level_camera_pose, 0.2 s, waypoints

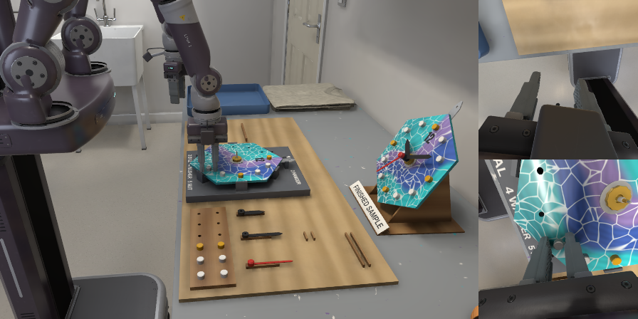R -76 462 866, 0 100 0, 100 0 8, 22. L -200 401 1229, 0 100 0, -18 0 -98, 51. Base. Camera 530, 0 46 89, 100 0 0
R481616466500600500600500508022 L450600557500600500482500402051 B500500500

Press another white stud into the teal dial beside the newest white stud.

R481616466499600500600501508027
